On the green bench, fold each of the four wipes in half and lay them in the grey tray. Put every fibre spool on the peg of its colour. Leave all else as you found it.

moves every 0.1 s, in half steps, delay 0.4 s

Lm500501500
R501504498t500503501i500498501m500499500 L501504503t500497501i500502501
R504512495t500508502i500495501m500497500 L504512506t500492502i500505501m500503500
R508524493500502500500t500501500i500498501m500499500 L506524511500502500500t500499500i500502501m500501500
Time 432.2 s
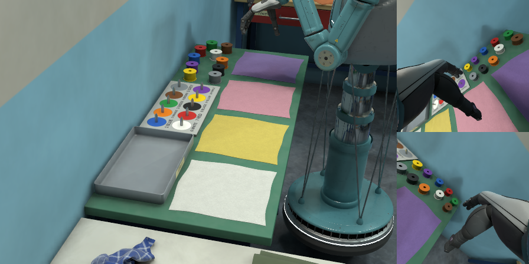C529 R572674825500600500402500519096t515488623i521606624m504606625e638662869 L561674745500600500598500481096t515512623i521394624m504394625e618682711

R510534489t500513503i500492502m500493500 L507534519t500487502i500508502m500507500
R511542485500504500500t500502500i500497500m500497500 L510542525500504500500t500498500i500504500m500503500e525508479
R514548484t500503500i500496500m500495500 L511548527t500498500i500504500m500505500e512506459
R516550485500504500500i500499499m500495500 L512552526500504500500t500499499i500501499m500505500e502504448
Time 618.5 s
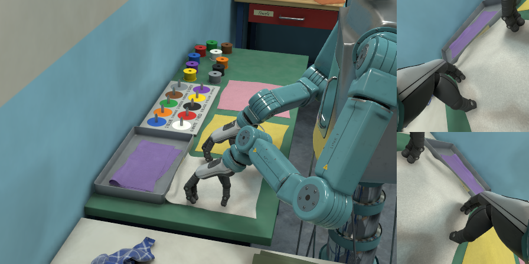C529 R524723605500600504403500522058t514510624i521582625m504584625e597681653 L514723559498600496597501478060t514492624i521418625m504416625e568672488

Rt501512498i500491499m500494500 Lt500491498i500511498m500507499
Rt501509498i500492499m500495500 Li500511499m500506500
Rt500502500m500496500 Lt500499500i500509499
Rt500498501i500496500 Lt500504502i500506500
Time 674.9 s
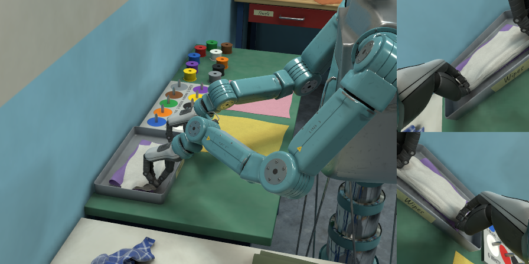C529 R490720621487599503404486523000t515535623i521550624m503546624e583675652 L478720575487599502597513477000t516459623i521447625m504458623e553671510

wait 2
Rt501514495i498493497m501496498 Lt500490496i499509496m500499500
Rt501508498i499500500m501503500 Lt500496499i499503499m499493502
Rt500501500i500507501m500511501 Lt499504501i500496500m500489502
Rt500498501i500509501m500513501 Lt499507502i500494501m499484503
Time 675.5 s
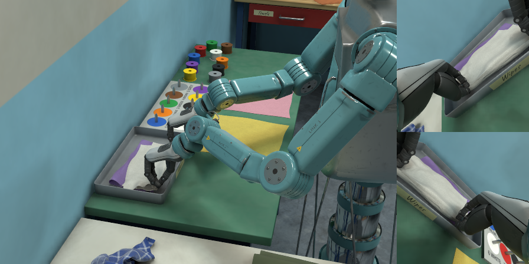C529 R491720621490599502403489523000t515535624i522550624m503546625e583675652 L479720574490599502597510477000t516459623i521447625m504458623e553671510

Ri500509501m501511500 Lt499508501i500494500m500486501
Ri500504500m501505500 Lt499504501i500496500m501488501
Rt500496501i500501500 Lt500501500
hold
R500498500t499490501i500504500m500504500 L499498502501500498500t500505500i500494500m500493500
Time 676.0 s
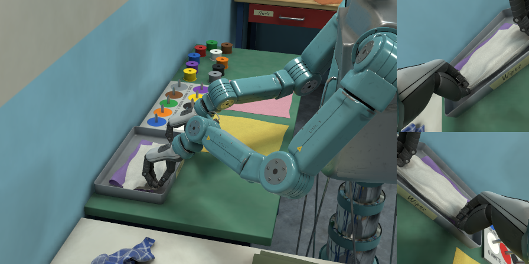C529 R491721621490599502403490523004t515537623i521556625m503555625e583675652 L479720574490599502597510477002t516462624i521443625m504447625e553671510

R496492500498500499500t499489501 L496492503t500505500i500495500
R493482501499500497500t499489500 L495482502502500496500i500497500
R493474501500500496500t500492500 L497472501m499502500
R496466500499500497500t500499500i500501500 L498466499499502497500i500501500m499504500
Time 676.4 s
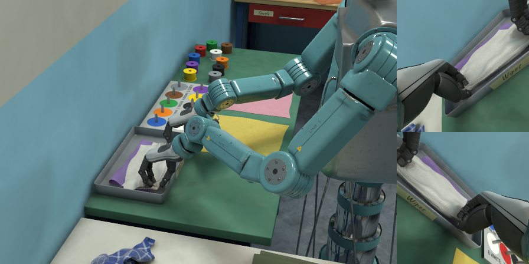C529 R491720621490599503403489523010t516536624i521560625m504561625e583675652 L479720574490599502597510477013t515466624i521439625m505436625e553671510

R501464498499500497500t500504500 L503464499499500497500m500504500
R504464500 L505464498499500497500
R507464499t500504500 L507466499
R510464498 L510466498
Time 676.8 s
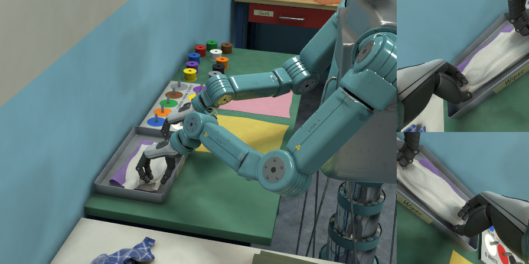C529 R490717621492600502403492523025t515524625i521564625m504564625e581674652 L479717575492600503597509477023t515471624i521435625m504431625e552670510

R512464499e495492515 L512464499
R512466499e488486525 L511464496
R511468496e487486523 L510466498
R508472497 L510472498
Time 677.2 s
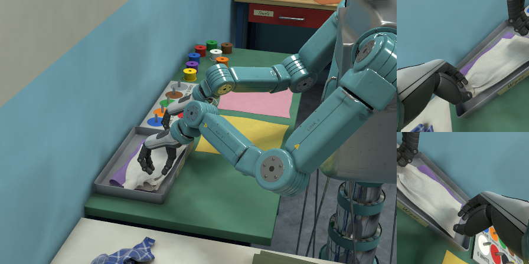C529 R491710621493600502403493523021t515528625i521565625m504564625e580673653 L480710574493600502597507477021t515471624i521435625m504435625e550668509

R508478497 L507478499
R504486500 L505486498
hold
hold
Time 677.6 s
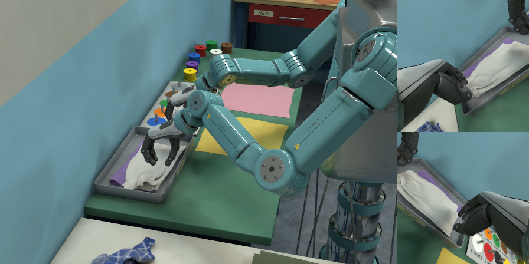C529 R493702621493600502403492523020t515529625i521565625m504564625e579671657 L482702574493600502597507477021t515471624i521436625m504435625e550667507

R500500500
hold
R504500502t500499500m500501500 L503500504i500499500
R512500508 L512500508
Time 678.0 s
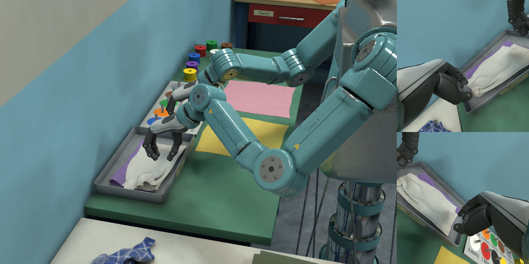C529 R494699620493600502403493523020t515529625i521565625m504564625e578671657 L483699573493600502597507477021t515471624i521436625m504435625e549667506

R524500516t500498500i500502500m500502500 L524502516t500502500i500498500m500499500
R534502521499500497500m500501500 L534502522501500498500i500499500e506504507
R544502525t500497500i500503500m500502500 L543502527499500497500t500503500i500498500m500497500
R552502531m500502500 L549502532
R559502534499502497500t500497500i500503500m500503500 L556502535499502497500t500503500i500497500m500497500
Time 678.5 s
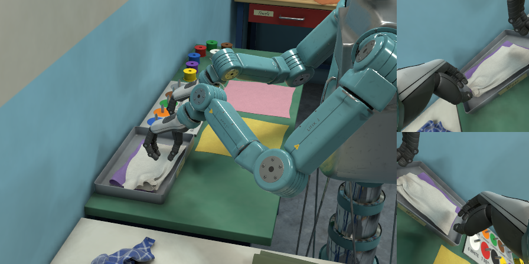C529 R495699621493600502403493523021t515529625i521565625m504565625e579671658 L484699574493600502597507477021t515471624i521435625m504435625e550667507

R560502537 L560502537
R558502536t500497500i500503500m500503500 L558502536t500503500i500497500m500497500
R558504536499500497500 L557504538499500497500
R556504540500502496500t500497500i500503500m500503500 L556504542t500503500i500497500m500497500
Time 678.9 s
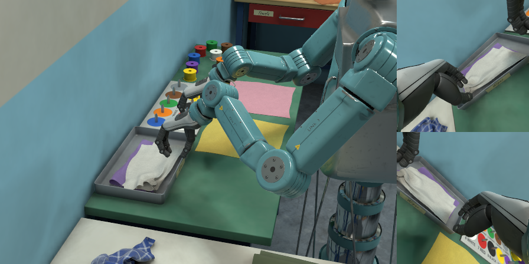C529 R504699626494600501403494523026t515526625i521567625m504567625e587673664 L493699580494600502597506477026t515474624i521433625m504433625e552669509

R556506542 L555506543
R552510544t501497500i500503500m500503500e553482547 L551510546498502499500t501503500i500497500m500497500
R549512547502500496500 L548512549
R544512552t500497500i500502500m500502500 L544512552498502499500t500503500i500498500m500498500e508502544
